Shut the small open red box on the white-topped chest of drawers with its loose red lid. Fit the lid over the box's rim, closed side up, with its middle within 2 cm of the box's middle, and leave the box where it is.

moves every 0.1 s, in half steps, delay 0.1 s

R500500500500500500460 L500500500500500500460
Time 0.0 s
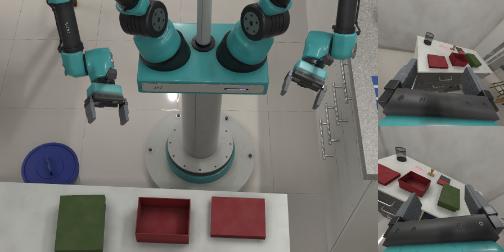C557 R441850478517519403417451475094 L583846494463519409408477532094

R506502498501498499460 L499502496501500499460
R513506494506496495460 L495506488504502499460
R529514485512494489460 L490514477507504499460
R547520477516490485460 L485524465513506497460
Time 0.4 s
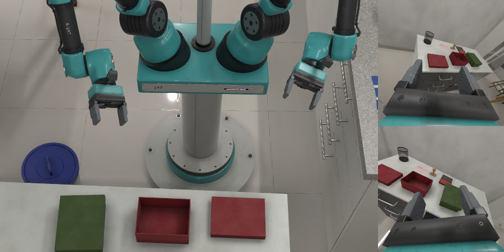C557 R444852476521523405415455471066 L582848491462522410408477533066

R557524471522486483460 L479530455517506495460
R561528470527486482460 L477532450516504494460
R567530464529488482460 L478534448517504493460
R569530466529490485461 L478536448519504491461
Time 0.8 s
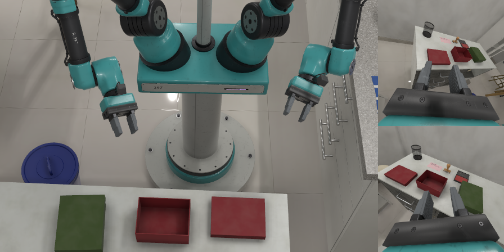C557 R457858469533537413414474456030 L578855481460534415409476533030

R573532465531492486500 L477538443519504491500
R574532463532496488500 L475538442520502490500
R576534462533498489500 L475540439520500490500
R576534462533500492500 L475542439520500490500
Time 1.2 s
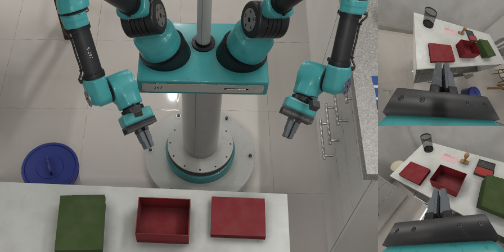C557 R473865461541553425414494449000 L573864468462550422408478531000

R569534463531502496500 L478542442519500488500
R557528471526504499500 L483534454515498490500
R548524476520506498500 L485530462513496491500
R547526474518506500500 L485532462513496491500
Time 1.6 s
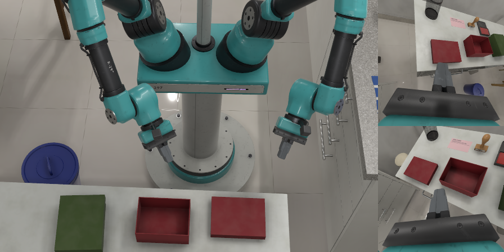C557 R487871454540566436413506451000 L569872457467562429406481527000

R557536465522512504500 L483540454518496490500
R566544460527516506500 L483550445521494487500
R563548463524520506500 L482552446519492486500
R558550462522522507500 L483552451519492486500
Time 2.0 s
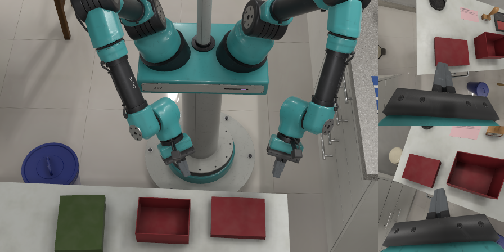C557 R500881446531578445408510463000 L566882445476574437403486521000

R552554462519524510500 L487554455519490486500
R543556467516526509500 L490556461518490487500
R534560469515528511500 L492558464518490487500
R527566473515530511500 L495558470521488487500
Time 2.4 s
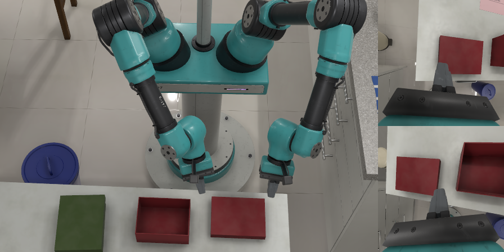C557 R510893439514586452402507483000 L563895436488584447401493512000

R515560481512528511500 L497552481516490488500
R504552486509524510500 L498546489513492491500
R501536492507518507500 L499532493510494494500
R499522496504510504500 L502518496506496495500
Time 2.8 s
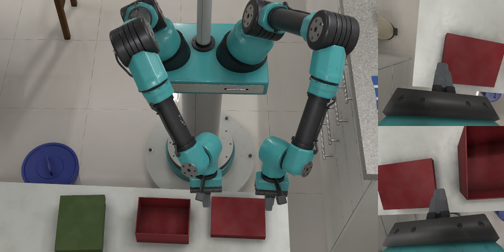C557 R512905435500590457400501502000 L563905433497590457400499505000

R499510499 L501508499
R500504500500502500500
hold
L500500500
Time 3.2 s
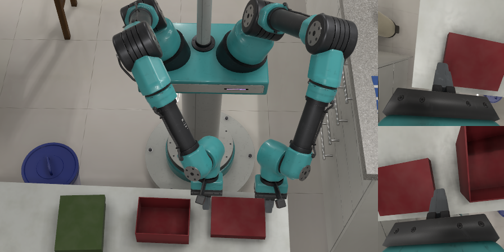C557 R511906435498591458400500504000 L563906433498591458400500504000

R499502499 L501502499
R500516494499502501500 L510514496
R502530490499504501500 L517530493
R505534493500504500500 L513536494
R503530497 L501534499
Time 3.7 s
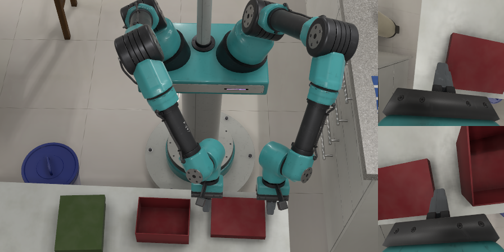C557 R512910434497590457400500506000 L566910432498591458400500504000

R506520500 L494522500
R508510501 L490510501
R511502501 L490502501
R510500499 L490500501
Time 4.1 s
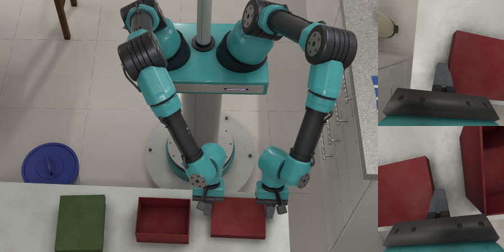C557 R513914434497591458400500506000 L564914432498591458400500504000

hold
hold
hold
R504488499 L496488501
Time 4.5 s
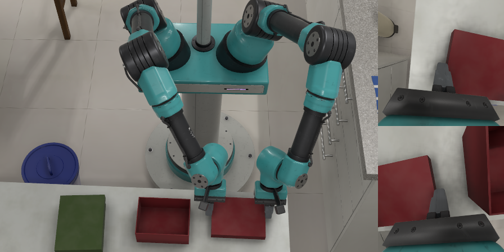C557 R514914434497591458400500506000 L564914432499591458400500504000

R501474499 L493472501
R492450499 L482450500
R477432499 L467434499
R456422496 L448422498
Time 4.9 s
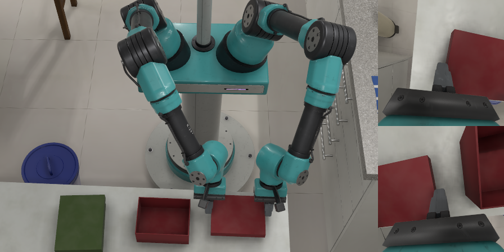C557 R512906434497590458400499506000 L562906432499591458400501504000

R435426493 L425426497
R415446492 L405448496
R401472491 L391472495
R393488491 L384488496
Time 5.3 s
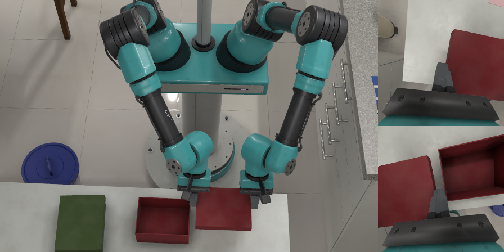C557 R496893432497591458400499506000 L546893430499591458400501504000

R390494491 L381496496
R394500492 L384500496
R396502491 L384500496
R407504492 L395506497
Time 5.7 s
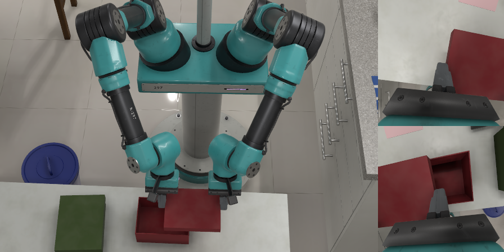C557 R472892430497591458400499506000 L522893428499591458400501503000

R427508493 L415510498
R449510494 L439510501
R472508495 L462508502
R490504498 L479506500
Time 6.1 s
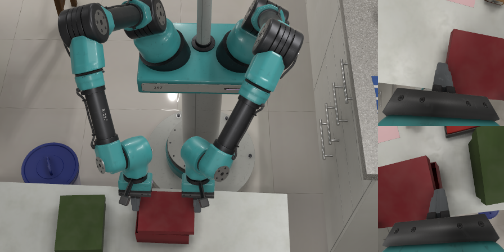C557 R457894429497591458400499506000 L507894427499591458400501503000

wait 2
L494498502
hold
R506502500500504497500 L494500500501504501500
R505506503500506497500 L495504497500508500500
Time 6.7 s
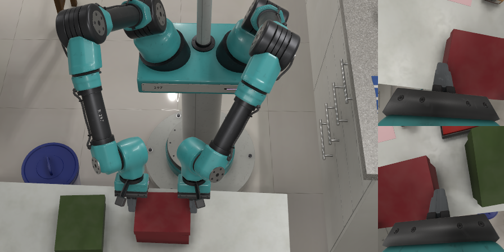C557 R456895429496591458400499506000 L506895427499591458400500503000

R505510503 L494510500
R506514500 L494514502
R504520499 L494522502
R506526498 L493526501
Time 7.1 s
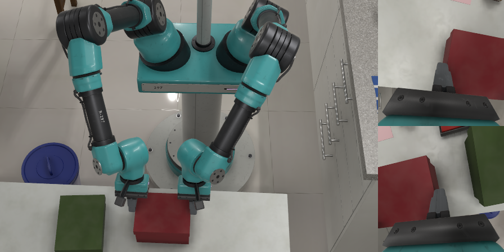C557 R456897430496591458400500508000 L506897427498591458400501506000

R506524498 L494524502
R507516499 L496516501
R506508500 L494510502
hold
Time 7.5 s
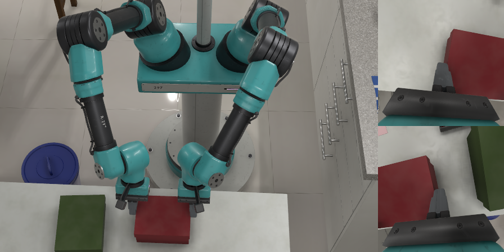C557 R456902430496591458400500508000 L506902426498591458400501506000

R504500499
hold
L494500502
R499500499 L501500501
R492498499 L507498502
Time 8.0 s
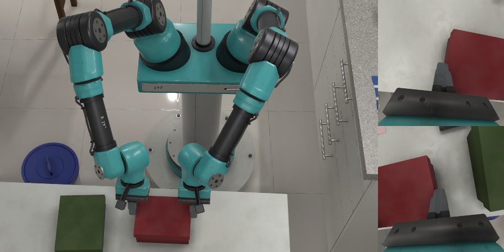C557 R455902430496591458400500508000 L506902427498591458400501506000

R486486502 L513486502
R485468508500502500540 L515468505501500501540
R486440518500502500540 L516440515500500500540
R490420531500500500540 L515420529500500500540
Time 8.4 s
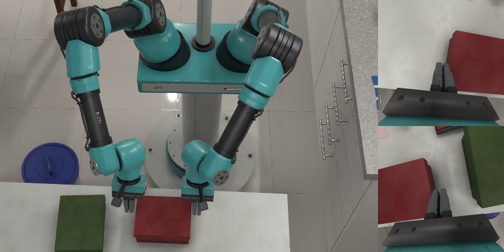C557 R453895432496591458400500509012 L509895428498591458400500506011

R490420549499500499540 L517418546500500500540
R489430563500500500540 L519430561500500500540
R489442572500500500540 L518440569500500500540
R493456570501500499540 L517456568501500499540
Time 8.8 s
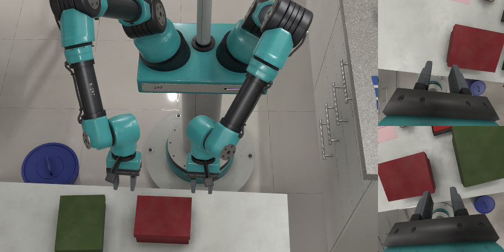C557 R450879444496590457400500509048 L513879441497590457400500506047

R495472552501500499540 L511472552501500499540
R497484530500500500537 L508486530501500501538
R498494513 L505494514
R500498506
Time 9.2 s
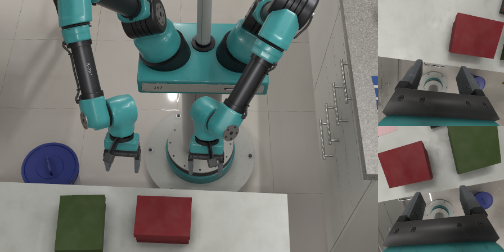C557 R449874452496590457400500509084 L514874449497590458400500506083

hold
hold
hold
hold
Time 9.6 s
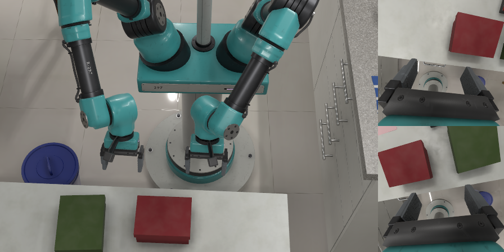C557 R449874453496590457400500509094 L514874449497591458400500507094

hold
hold
hold
hold
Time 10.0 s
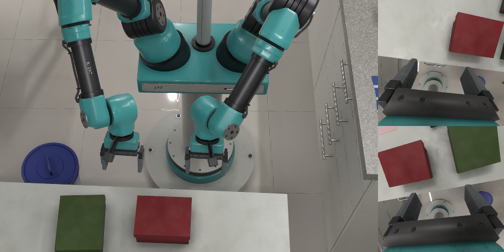C557 R449874453496590458400500509094 L514874449497591458400500506094

hold
hold
hold
hold
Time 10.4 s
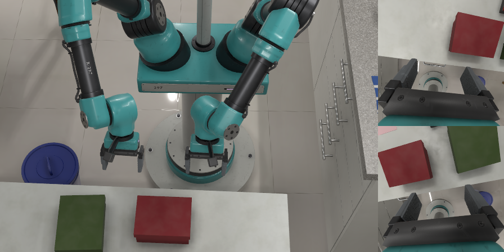C557 R449874453496590458400500509094 L514874449497591458400500506094

done
